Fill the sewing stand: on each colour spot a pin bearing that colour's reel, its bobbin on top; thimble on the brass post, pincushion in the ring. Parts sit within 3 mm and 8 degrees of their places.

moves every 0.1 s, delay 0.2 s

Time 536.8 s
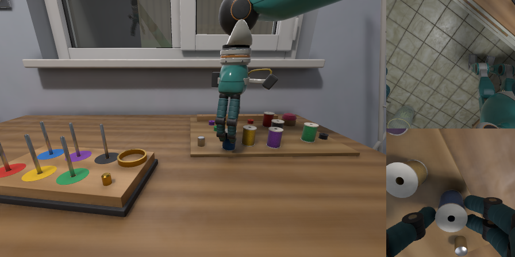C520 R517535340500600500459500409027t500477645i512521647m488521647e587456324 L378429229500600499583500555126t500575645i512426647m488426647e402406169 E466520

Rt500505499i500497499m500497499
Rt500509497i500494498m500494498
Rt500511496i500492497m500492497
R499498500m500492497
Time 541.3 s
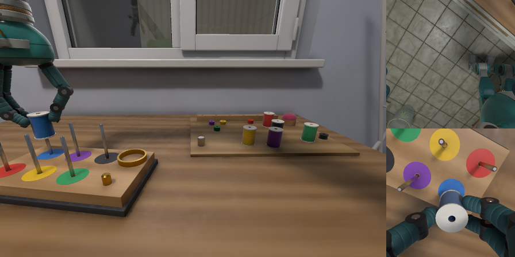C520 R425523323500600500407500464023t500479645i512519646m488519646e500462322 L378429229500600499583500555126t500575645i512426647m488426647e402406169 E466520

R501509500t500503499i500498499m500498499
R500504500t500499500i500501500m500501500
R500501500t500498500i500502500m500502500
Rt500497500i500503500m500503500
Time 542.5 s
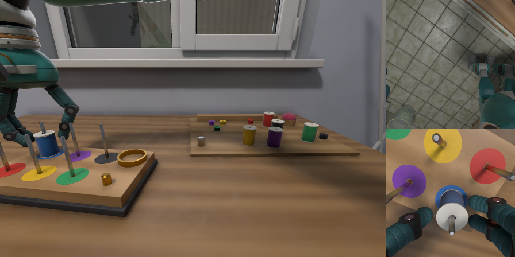C520 R425526323500600500407500464037t500472645i512527647m488527647e500461322 L378429229500600499583500555126t500575645i512426647m488426647e402406169 E466520

R525463506499498500500
R539476509499497500500
R548492511500496499500
R550503511500496499500
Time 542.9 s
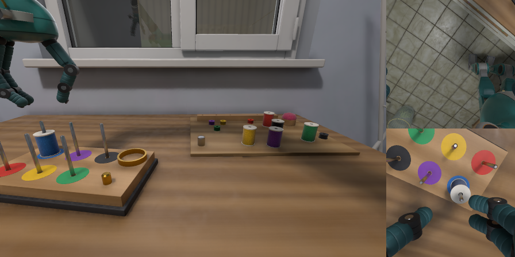C520 R433509325500600500407500462039t500472645i512527647m488527647e511452327 L378429229500600500583500555126t500575645i512426647m488426647e402406169 E466520

R550510511500496500500e548499515
R550512511500496500500
R550511511499496499500
R550511511499497499500
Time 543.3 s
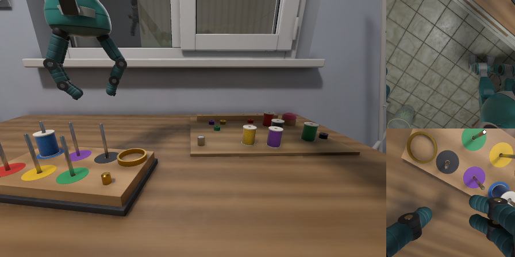C520 R455510329500600500410500457039t500471645i512527647m488528647e533452334 L378429229500600500583500555126t500575645i512426647m488426647e402406169 E466520

R550511511500497500500
R550511511500496500500
R550511511500496499500
R550511511500496499500e546496491
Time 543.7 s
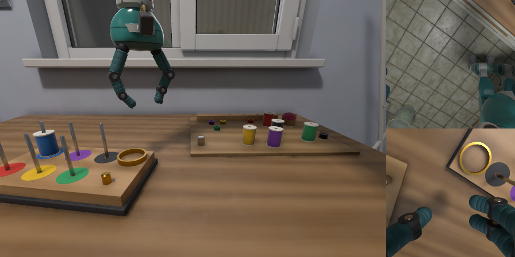C520 R477515334499600500412499452039t500471645i512527647m488528647e555454334 L378429229500600500583500555126t500575645i512426647m488426647e402406169 E466520

R551511512500497499500
R551511511500497499500
R550512511500496500500
R550511511500496500500
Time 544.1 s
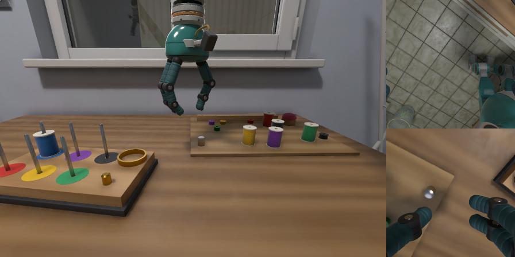C520 R499520339500600500415500448039t500471645i512527647m488528647e575453329 L378429229500600500583500555126t500575645i512426647m488426647e402406169 E466520

R549510511500497499500
R547510510500497499500
R539509509500497500500
R529506506500498500500
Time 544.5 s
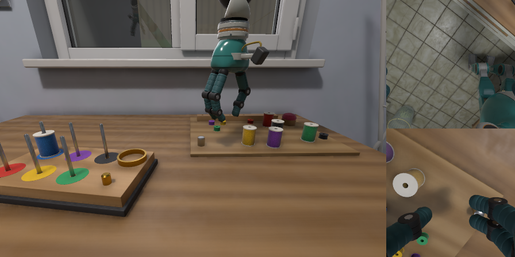C520 R520525344500600500418500443039t500471645i512527647m488528647e592451320 L378429229500600500583500555126t500575645i512426647m488426647e402406169 E466520

R516503503500499499500
R505501501
hold
R500500500500500500500
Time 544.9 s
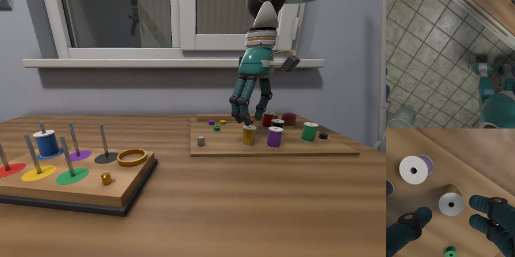C520 R530527346500600500419500441039t500471645i512527647m488528647e596449316 L378429229500600500583500555126t500575645i512426647m488426647e402406169 E466520

R500501500
R499509500
R499518500
R499519500
R499515500
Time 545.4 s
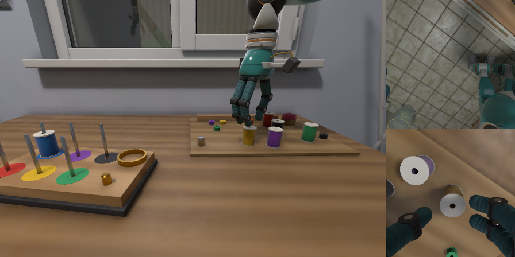C520 R530530346500600500419500441039t500471645i512527647m488528647e596450316 L378429229500600499583500555126t500575645i512426647m488426647e402406169 E466520

R500509500
hold
hold
hold
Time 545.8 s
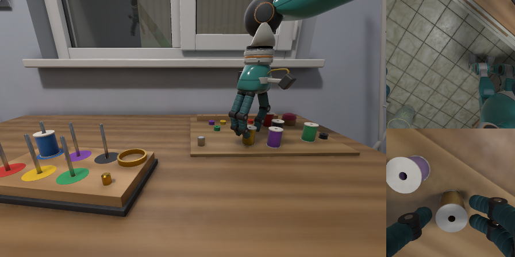C520 R530535346500600500419500441039t500471645i512527647m488528647e595452317 L378429229500600499583500555126t500575645i512426647m488426647e402406169 E466520

Rt500505500i500495500m500495500
hold
Rt500505500i500495500m500495500
Rt500505500i500495500m500495500
Rt500505500i500495500m500495500
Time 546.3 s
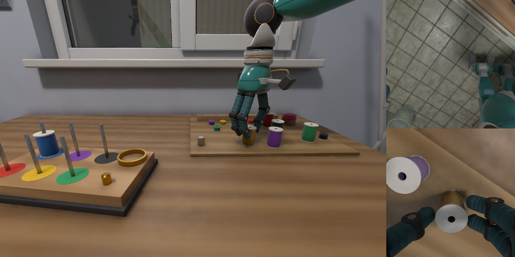C520 R530535346500600500419500441030t500476645i512523647m488523647e595452317 L378429229500600499583500555126t500575645i512426647m488426647e402406169 E466520

Rt500505500i500495500m500495500
Rt500502499i500499499m500498499
Rt500506498i500496498m500496498
Rt500510496i500493497m500493497
Rt500511496i500492497m500492497
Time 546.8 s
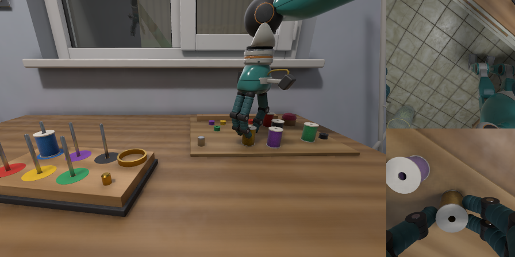C520 R530535346500600500419500441025t500479646i512520646m488521647e595452317 L378429229500600499583500555126t500575645i512426647m488426647e402406169 E466520

R499498500i500492498m500492498
R497485499
R493470498
R481464494
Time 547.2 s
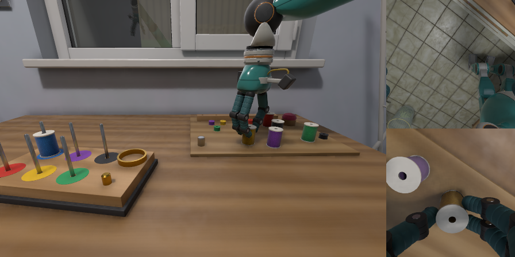C520 R529533346500600500419500441023t500480645i512520646m488520646e595451317 L378429229500600499583500555126t500575645i512426647m488426647e402406169 E466520

R468466489e483495511
R458473485
R453479483
R451485482
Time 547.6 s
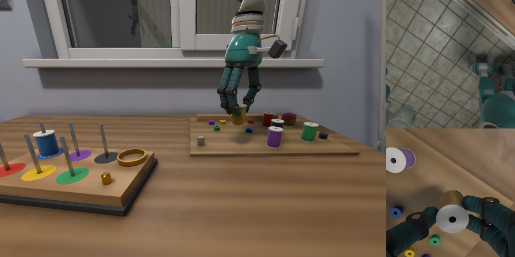C520 R517518341500600500419500441023t500480645i512520646m488520646e589449321 L378429229500600499583500555126t500575645i512426647m488426647e402406169 E466520

R450488483
R449491482
R448492482500500501500e452501515
R449493482e451497512
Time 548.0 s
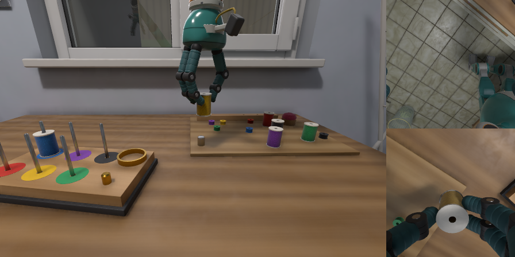C520 R496513334501600500419501441023t500480645i512520646m488520646e570451331 L378429229500600499583500555126t500575645i512426647m488426647e402406169 E466520

R450493482
R450493482
R449492482
R449493482
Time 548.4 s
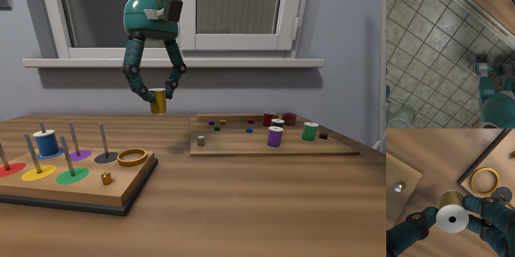C520 R474509326501600500419501441023t500480645i512520646m488520646e548451334 L378429229500600499583500555126t500575645i512426647m488426647e402406169 E466520

R449493481500500501500e449497493
R449494481e450496489
R450495482e451499486
R450496482e450499482
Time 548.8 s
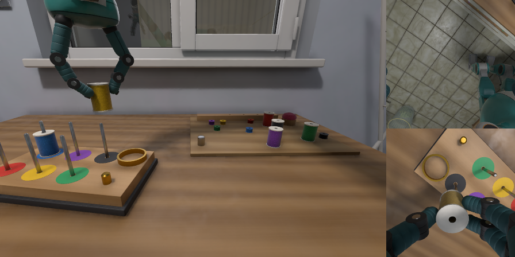C520 R451506318500600500419500441023t500480645i512520646m488520646e525450332 L378429229500600499583500555126t500575645i512426647m488426647e402406169 E466520

R453500483
R463504486
R475508491
R488506496
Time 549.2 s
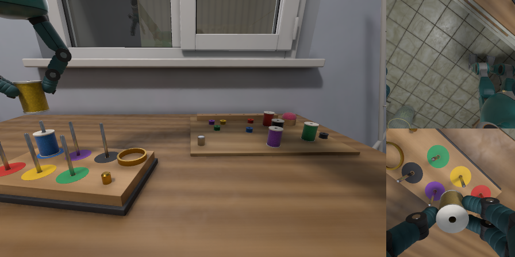C520 R432506311500600500419500441023t500480645i512520646m488520646e506451324 L378429229500600499583500555126t500575645i512426647m488426647e402406169 E466520

R496503499
hold
hold
R508504496
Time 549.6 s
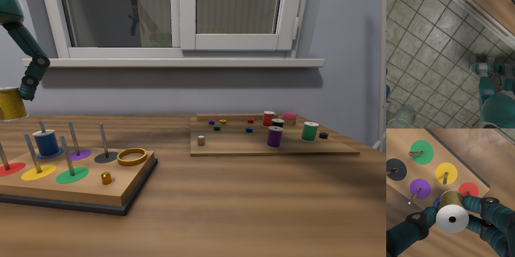C520 R428508310500600501419500441023t500480645i512520646m488520646e502452322 L378429229500600499583500555126t500575645i512426647m488426647e402406169 E466520

R514508493
R512509494499500500500
R508509496
R504508497
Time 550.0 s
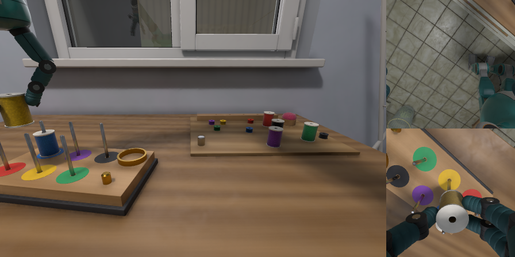C520 R432510308500600500419500441023t500480645i512520646m488520646e506453325 L378429229500600499583500555126t500575645i512426647m488426647e402406169 E466520

R501507499
hold
hold
hold
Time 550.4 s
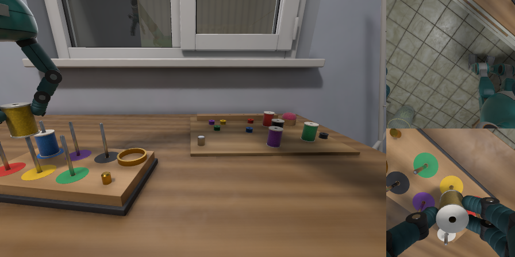C520 R433513307500600500419500441023t500480645i512520646m488520646e507455325 L378429229500600499583500555126t500575645i512426647m488426647e402406169 E466520

R500511500
R500523499e500509501
R501529499e500512501
R501528500e500513501
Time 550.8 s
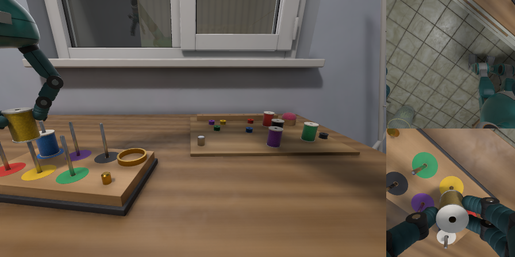C520 R433518307500600500419500441023t500480645i512520646m488520646e506457325 L378429229500600499583500555126t500575645i512426647m488426647e402406169 E466520

R500523500
R500517500t500507497i500494498m500494498
R500509500t500503499i500498499m500498499
Rt500499500i500501500m500501500
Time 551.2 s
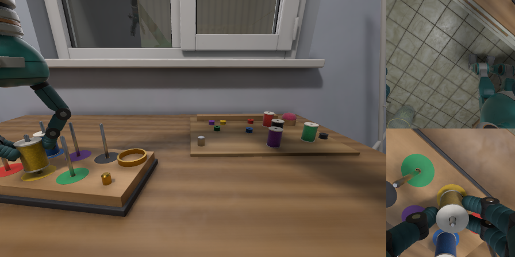C520 R433528307500600500419500441023t500480645i512520646m488520646e506462325 L378429229500600499583500555126t500575645i512426647m488426647e402406169 E466520

R500501500t500498500i500502500m500502500
Rt500497500i500503500m500503500
R500500500t500496500i500504500m500504500
Rt500495500i500505500m500505500
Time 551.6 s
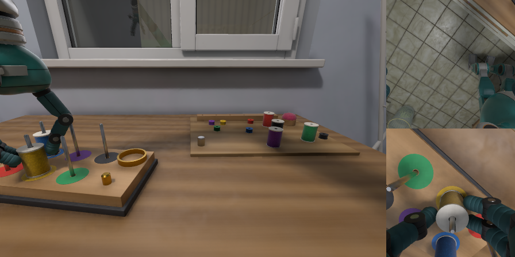C520 R434530307500600500419500441028t500477645i512522646m488522646e506463326 L378429229500600499583500555126t500575645i512426647m488426647e402406169 E466520

hold
R500498500
R500486500
R501470500
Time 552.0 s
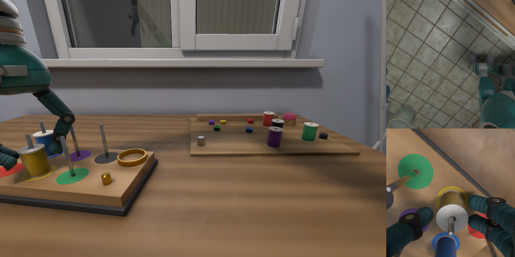C520 R434529307500600500419500441037t500472645i512527646m488527647e506463326 L378429229500600499583500555126t500575645i512426647m488426647e402406169 E466520

R505458502
R510454504500501500500t500499500i500501500
R519463507500503500500e519476506
R525476509500506500500
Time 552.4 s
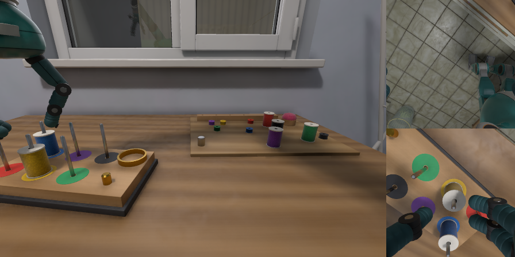C520 R436513308500600500419500441038t500472645i512527646m488527647e509455326 L378429229500600499583500555126t500575645i512426647m488426647e402406169 E466520

R523488508500511500500
R518495506500515500500
R519501506500517499500
R523503508500518499500
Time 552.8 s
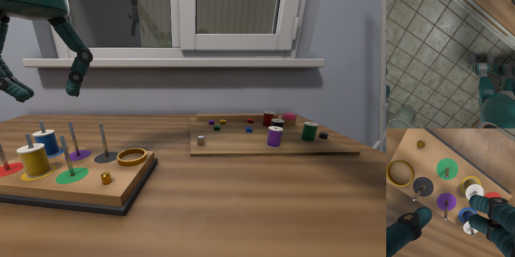C520 R445506311499600500411499454039t500471645i512528646m488527647e519449330 L378429229500600499583500555126t500575645i512426647m488426647e402406169 E466520

R529505510500518500500
R533507511499518500500
R534507511499518500500
R534507512500518500500e534497504
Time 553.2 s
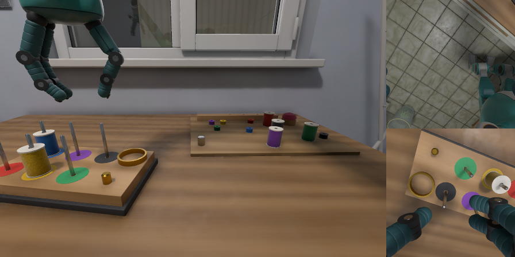C520 R457508315499600500402500480039t500471645i512528646m488527647e531450333 L378429229500600500583500555126t500575645i512426647m488426647e402406169 E466520

R535507512500517500500
R535507511500517500500
R535508511500518499500
R535508512500518499500
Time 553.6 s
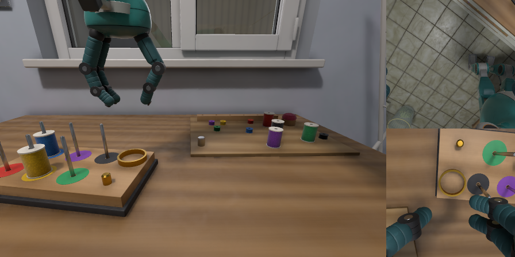C520 R472511320499600500400499506039t500471645i512528646m488527647e547450334 L378429229500600500583500555126t500575645i512426647m488426647e402406169 E466520

R534507512500518500500
R535507512500518500500
R535507512500518500500
R535508512499517500500e533497490
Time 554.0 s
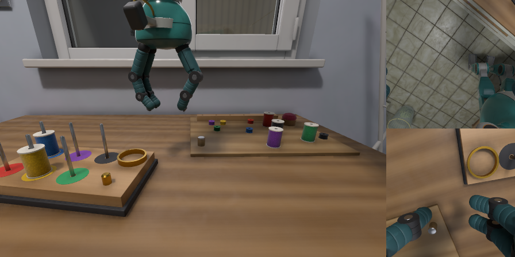C520 R488515325499600501406499533039t500471645i512528646m488527647e562450332 L378429229500600500583500555126t500575645i512426647m488426647e402406169 E466520

R534507511499517499500
R535507511500518499500
R535508512500518500500
R535507512500517500500
